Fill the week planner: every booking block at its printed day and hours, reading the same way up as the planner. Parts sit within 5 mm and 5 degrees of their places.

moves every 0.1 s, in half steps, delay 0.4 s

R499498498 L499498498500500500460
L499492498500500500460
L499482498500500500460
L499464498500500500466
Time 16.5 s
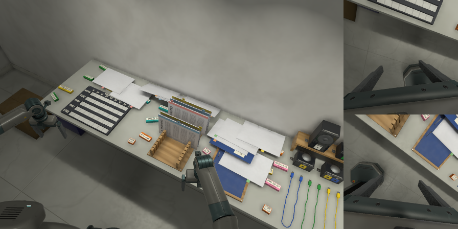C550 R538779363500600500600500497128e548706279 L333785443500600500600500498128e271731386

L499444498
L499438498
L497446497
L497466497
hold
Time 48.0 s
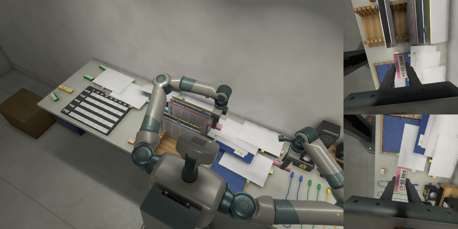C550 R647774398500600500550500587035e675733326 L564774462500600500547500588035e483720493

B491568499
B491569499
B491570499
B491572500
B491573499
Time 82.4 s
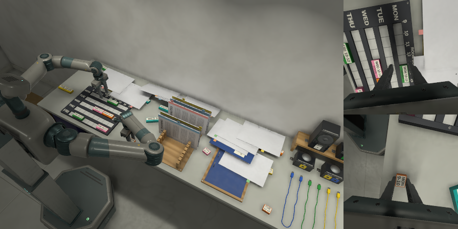C550 R437839472500600500543500590035e481757401 L370823567500600500548500588054e285750572

R493432504 L364498548
R480422522 L364498548
R462426544 L364500548e382494478
R440448571 L366500548500498500500e385492473
R425472592 L366500548e387492467
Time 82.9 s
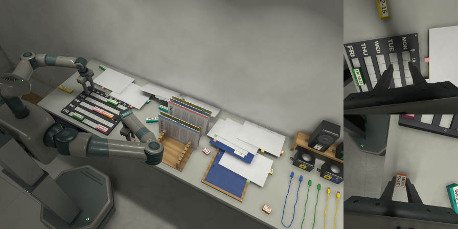C550 R437834472500600500543500590035e481755400 L344823576500600500547500588054e262750573

R416492602 L366500548e394492464
R415496606500502500500e473514662 L366498546
R413498606e464508658 L371498545
R413496606 L378500541
R413498606502502500500 L401512532
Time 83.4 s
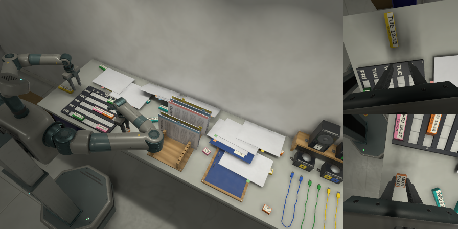C550 R427823484500600499543501590035e482751416 L315823586500600500546500589054e235748567

R414498608 L428524523
R414498608 L460530512
R415500606 L483530504
R415500606502502500500 L496518499
R415498606
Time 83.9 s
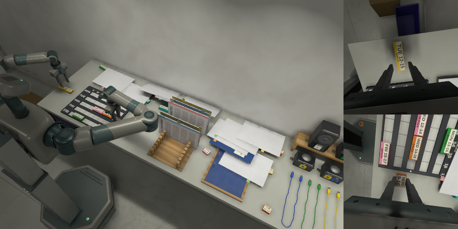C550 R406822510500600499545501589035e471753455 L289825596500600500546500589054e213748557

R415498606 L500500498
R415498606e409496598
R415498604
R415498606
R415498606502502500500
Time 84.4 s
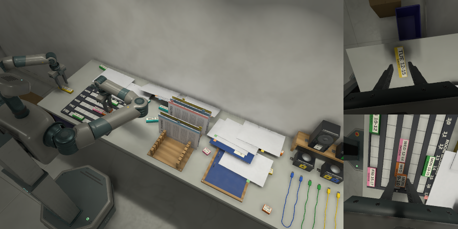C550 R389823531500600499545501589035e458755476 L287829597500600500546500589054e212749556

R417498607
R417498607
R417498607504502499500
R417498605
R420502601e365492552
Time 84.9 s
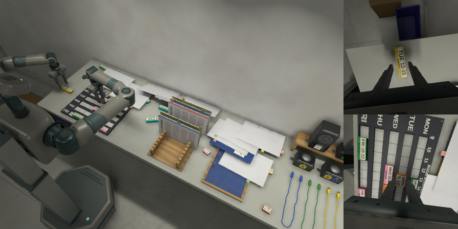C550 R369823556500600498546502589035e431754499 L286829597500600500546500589054e212749556

R432514586
R448526567
R471534542
R489534520
R499528506
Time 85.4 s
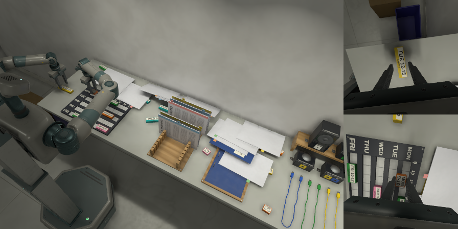C550 R351823578500600498547501588035e403753511 L286829597500600500546500589054e212749556

R502522500
hold
hold
R501500496
hold
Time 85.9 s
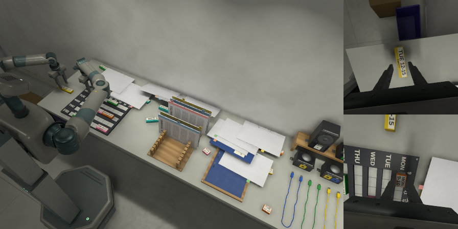C550 R347830584500600500547500588035e394757513 L287829597500600500546500589054e212749557

hold
hold
hold
hold
R503496495 L503498497
L505496495
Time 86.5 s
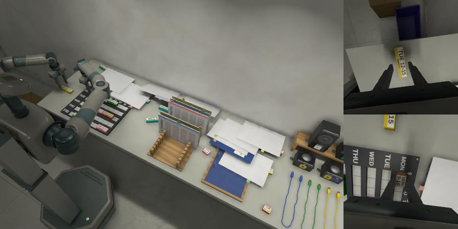C550 R347831584500600500547500588035e394758513 L287829597500600500546500589054e212749556

hold
R503498497 L503496497
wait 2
R501502496500502500500
R503506497
R501512496
R500516498
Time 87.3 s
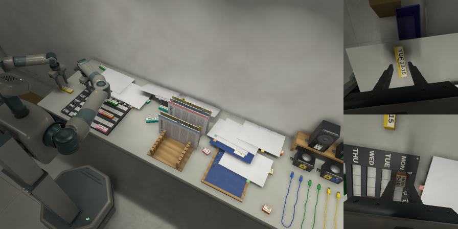C550 R347831583500600500547500588035e395758513 L287829596500600500546500589054e213749557

R500518498
R500518498
R499516498
R499512498
R499508498
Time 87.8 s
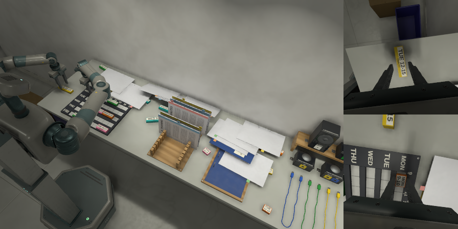C550 R347834584500600500548500588035e395759513 L287829596500600500546500589054e213749557

hold
hold
hold
R500496498500500500519 L500506498500498500500
L500518498
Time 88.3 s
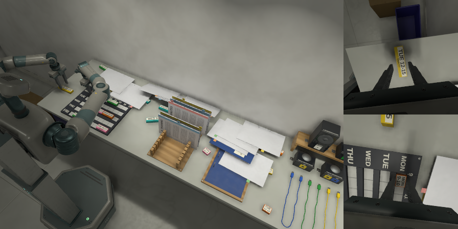C550 R347837584500600500548500588035e394761513 L287829597500600500546500589054e213749557

L500536498
R501496496 L500548500
R501488496 L500544498
R503474497 L500534498
R505448495 L500518498
R511430490e519460499 L499508498500500500460
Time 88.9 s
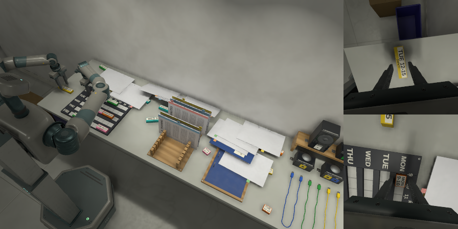C550 R347837584500600499548501588054e393761513 L287833597500600500545500589054e213751557

R535430476500496500500e550458492 L501500496500500500460
R564442461500490500500 L501498496500500500460
R593464445500486500500 L501496496500500500490
R612482436500484502500 L500496498500500500490
R622494428500482502500 L500496498500500500490
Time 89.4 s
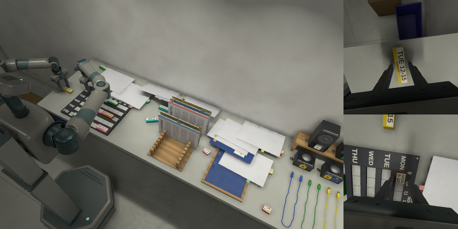C550 R348828583500600500548500588054e398755513 L287839597500600500545500589037e214753557

R624498427498482501500e623500439
R625498425498482500500 L500488498
R624498427498482500500 L500476498
R624498427498482500500 L500452498
R624498427498482500500 L506432493
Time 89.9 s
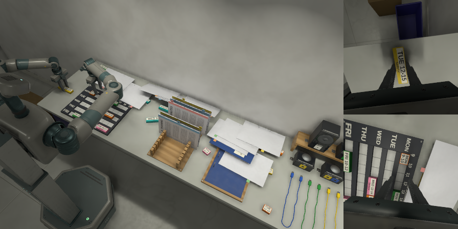C550 R369823572500600501538500593054e425753503 L287839597500600499546501589035e214753557

R625500425498482500500e591496418 L524422486
R625500425500482500500 L546424473
R624498427500482500500 L577446458
R626498427500484500500 L599470445e567492536
R626498429498482500500 L613488438e586494543
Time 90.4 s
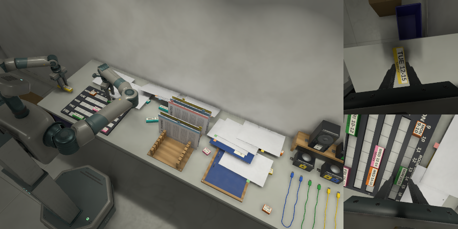C550 R393822559500600500526500596054e444753490 L287833597500600500545500589035e213751557

R624498429498482500500e561496406 L618494435e592498542
R624500427498482500500e555498407 L618498433
R624496427500482500500e552492402 L618496433
R624498427500484500500e545496404 L616498433500502500500
R624500427500484500500e541494405 L618498433
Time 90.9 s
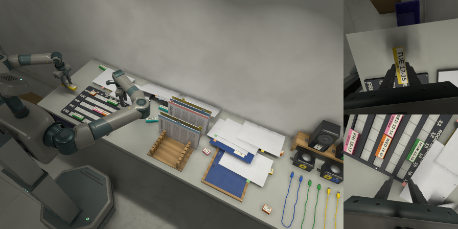C550 R420822544500600500513500599054e463752470 L303823588500600500545500589035e223748562

R619500430500484500500 L618496433
R612504434500484500500 L618498433
R590510447500486500500 L618496435
R566522461500490498500 L618498435
R537530476 L616500435
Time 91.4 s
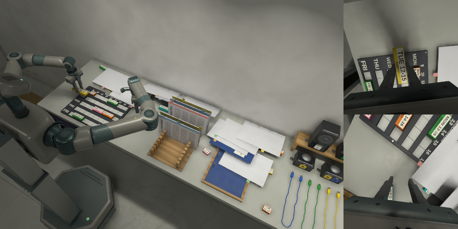C550 R450823528500600500499500600054e476751444 L331823574499600500546501589035e250749571

R515530489 L616500435500502498500
L613500436e625504487
R499508498 L609502439e620504481
R498500500 L592514447e600510480
L570528460
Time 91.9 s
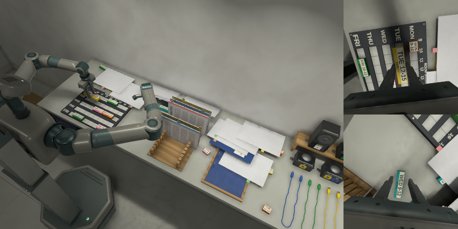C550 R466827519500600500491500600054e479753434 L357823560499600500546501589035e276751573

L541534476
L518532488
L503526495
L499520498
L498512500
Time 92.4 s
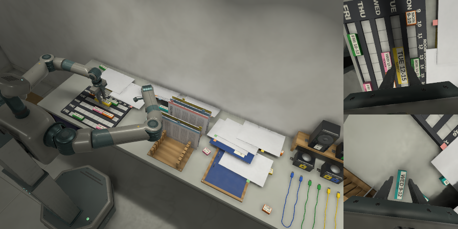C550 R466829518500600500491500600054e479753434 L378826549499600500547501588035e297753570

hold
hold
hold
hold
hold
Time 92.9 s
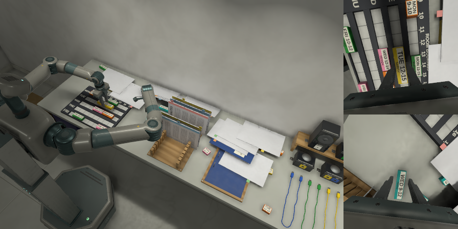C550 R466829518500600500491500600054e479753434 L379831549500600500547500588035e297756569

hold
R494498500 L496498501
L494498500
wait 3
L496502501
L495506503
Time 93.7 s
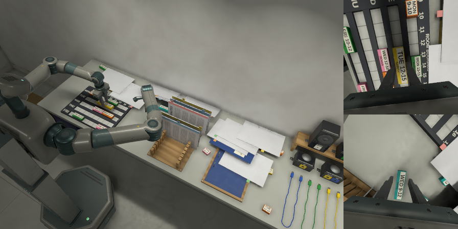C550 R466829519500600500491500600054e479753435 L379831549500600500547500588035e297756569

L495512503
L496516501
L496520499
R498496500 L498520500
L498516500
L498512500
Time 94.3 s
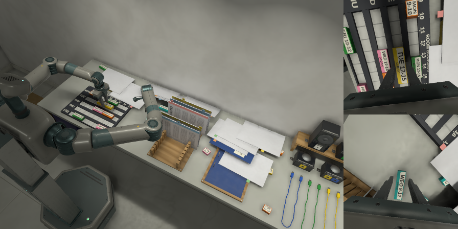C550 R466829519500600500491500600054e479753435 L379833549500600500547500588035e296757569

hold
hold
hold
R498508500 L498498500500502500519
R500518500
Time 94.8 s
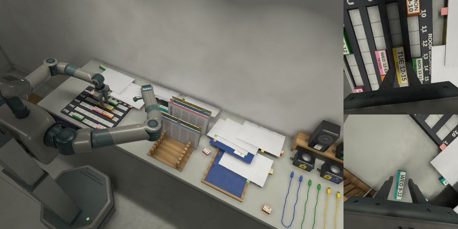C550 R466829519500600500491500600054e479753435 L379837549500600500547500588035e296759569

R500536500
R500546500 L498496500
R498546500500498500500 L499488498
R498536500 L496474499
L494450500
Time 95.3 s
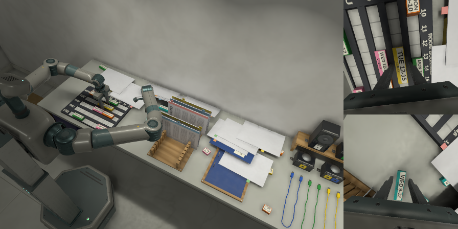C550 R466832519500600500491500600054e478754435 L379837549499600500548500588054e297759569

R498506500500500500460 L488432505
R496500499500500500460 L467432516
R496498499500500500460 L438444532
R496498499500500500490 L411464549
R496498499500500500490 L389482560
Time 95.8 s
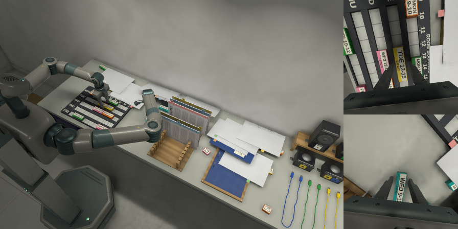C550 R466839519500600500490500600043e478758435 L378830550500600500548500588054e296755570

R498498500500500500490 L380494566
R498496500 L377498568e374492507
R498488500 L377498568e374488501
R498476500 L377498568
R496452499 L375498567
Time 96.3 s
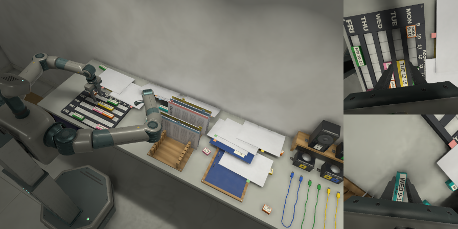C550 R466839519500600500490500600035e478758436 L363823558500600500548500588054e282751572

R492432500 L375498567
R473422508500504498500 L375498567
R449424514498506500500e495468528 L375500567
R417446524498510500500e488478546 L375500567
R393470532498514500500e482490563 L377500569
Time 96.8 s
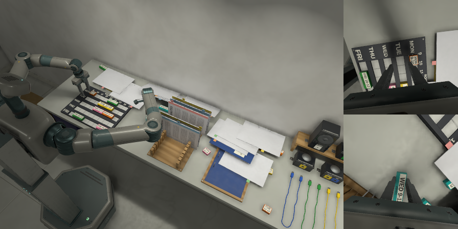C550 R466833519500600500490500600035e478755435 L334823574500600500548500588054e249749571

R378490535500516500500e478500571 L377500568
R371496537500516500500e471506579 L382498565
R369496536500516500500e466508584 L392496559
R369496536500516502500e461510587 L409496549
R371498537501516502500e457510588 L433498536
